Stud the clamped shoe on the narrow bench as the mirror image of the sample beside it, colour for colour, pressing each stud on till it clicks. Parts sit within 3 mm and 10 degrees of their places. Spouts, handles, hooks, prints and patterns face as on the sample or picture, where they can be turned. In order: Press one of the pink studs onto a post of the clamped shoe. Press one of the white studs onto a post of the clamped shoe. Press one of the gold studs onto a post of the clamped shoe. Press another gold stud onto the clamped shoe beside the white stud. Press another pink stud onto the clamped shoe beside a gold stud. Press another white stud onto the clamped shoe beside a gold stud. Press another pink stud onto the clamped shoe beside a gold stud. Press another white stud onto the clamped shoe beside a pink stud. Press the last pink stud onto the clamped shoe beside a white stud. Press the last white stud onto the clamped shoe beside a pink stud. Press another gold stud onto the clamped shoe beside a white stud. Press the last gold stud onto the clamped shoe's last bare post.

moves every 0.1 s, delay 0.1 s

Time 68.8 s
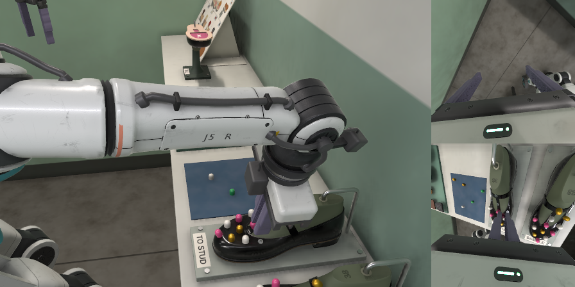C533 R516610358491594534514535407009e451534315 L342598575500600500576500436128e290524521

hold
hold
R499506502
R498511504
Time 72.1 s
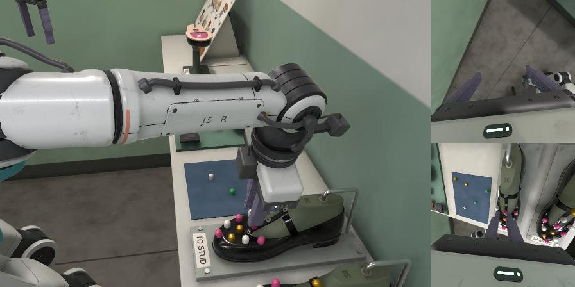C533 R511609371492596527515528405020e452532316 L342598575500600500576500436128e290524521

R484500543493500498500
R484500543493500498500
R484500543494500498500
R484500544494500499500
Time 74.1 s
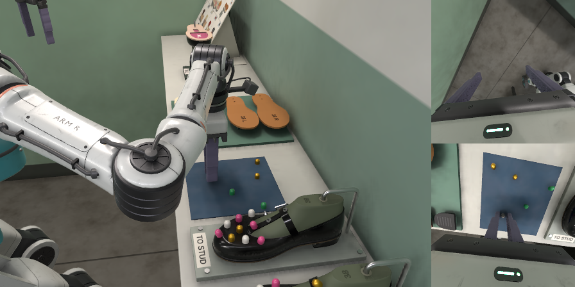C533 R495628416500600500516500401020e476573344 L342598575500600500576500436128e290524521

R500500500500500500479
hold
hold
hold
hold
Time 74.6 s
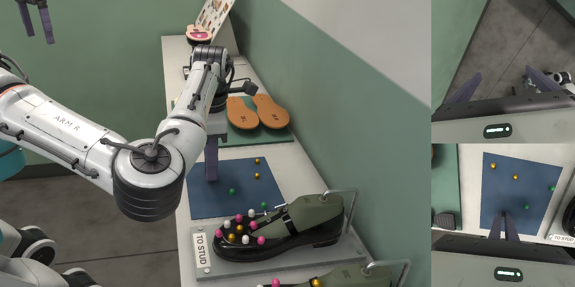C533 R495628416500600500516500401009e476573344 L342598575500600500576500436128e290524521

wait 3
R500493499
R502485496500500499500
R506481485500500495500
R511481473500500492500
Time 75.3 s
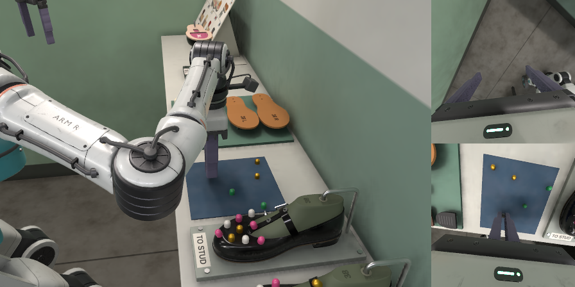C533 R495624415502600500516500401009e476569341 L342598575500600500576500436128e290524521

R515482464500500489500
R516483459501500487500e472426460
R517483458501500485500e462420465
R518483457501500484500e455431472
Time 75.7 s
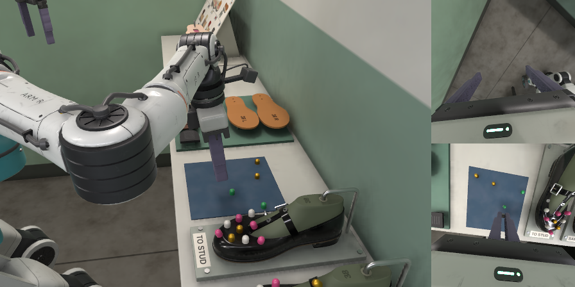C533 R502616398520598501515498401009e464539325 L342598575500600500576500436128e290524521

R517485456500500484500
R518485457501500485500
R519486458501500486500
R518489461500500488500
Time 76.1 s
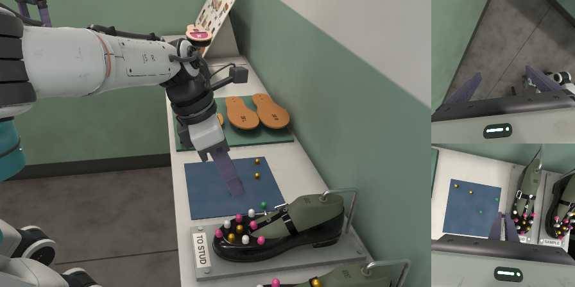C533 R510609379543590502515495401009e443520316 L342598575500600500576500436128e290524521

R516495471500500491500
R512500482500500495500
R507501491
R503500497500501499500
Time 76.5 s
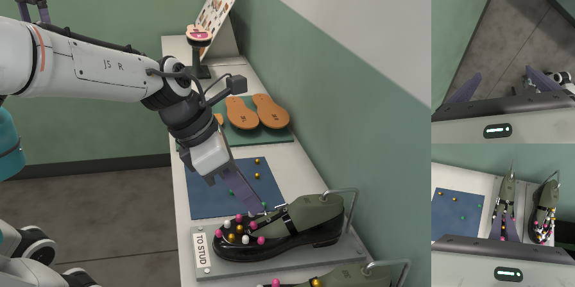C533 R516608368553585502515494401009e436518314 L342598575500600500576500436128e290524521

hold
hold
R503505500
R506510501
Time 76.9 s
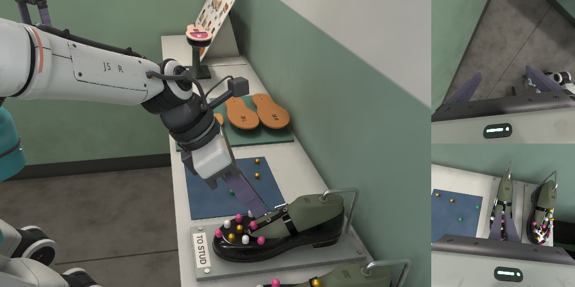C533 R516608367553585502514494401009e437518314 L342598575500600500576500436128e290524521

R507511501
R505509500
R504507500
R504506500
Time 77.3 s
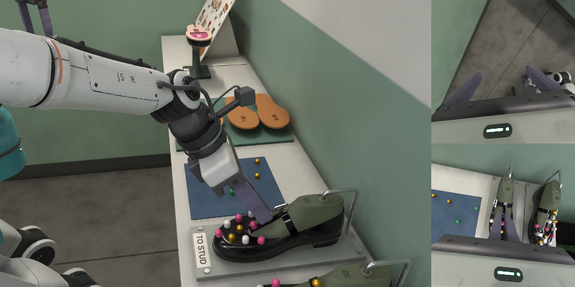C533 R519612368553585502514494401009e441520315 L342598575500600500576500436128e290524521

R504506500
R506509500
R507512500
R509514500
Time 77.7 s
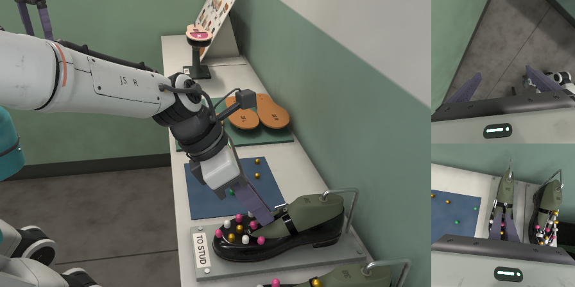C533 R519612368554584502514494401009e441521315 L342599575500600500576500435128e290524521

R508514500
hold
hold
R504508500500500501510
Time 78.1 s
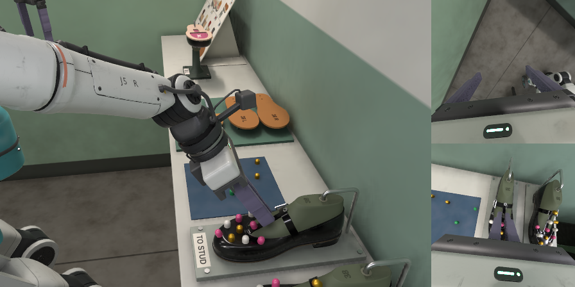C533 R519613368554584502513494401009e442521315 L342599575500600500576500435128e290524521

R500502500500500501506
R500501500
R500499500
hold
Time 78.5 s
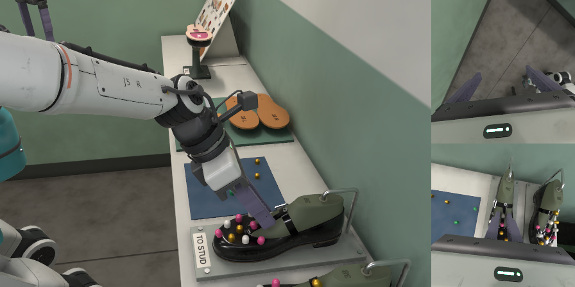C533 R520613368553585502514494401019e441521315 L342598575500600500576500436128e290524521

hold
hold
hold
hold
R496494501
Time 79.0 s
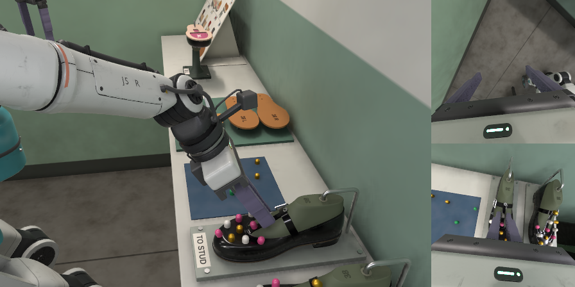C533 R519613367553585502514494401015e441521315 L342598575500600500576500436128e290524521

R493490504500500501505
R494492514500500503500
R497497525499500507500
R501504536499500511500
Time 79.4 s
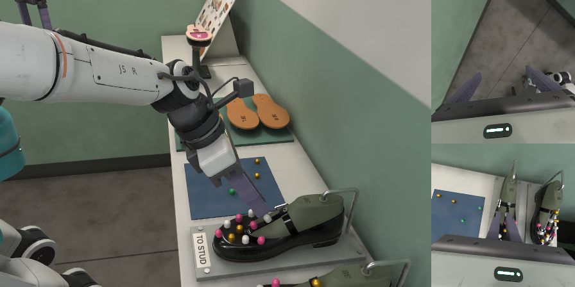C533 R517609374549587501514494401020e444521316 L342598575500600500576500436128e290524521

R503509543500500514500
R504511545500500515500
R504510545499499515500
R504510541499500514500
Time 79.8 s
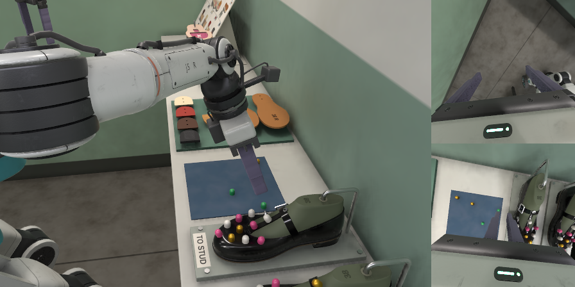C533 R519613393528596501515496401020e466542326 L342598575500600500576500436128e290524521

R503511536500501514500e533578541
R503512536500500513500e525560548
R504512540499499512500
R503514535499500510500
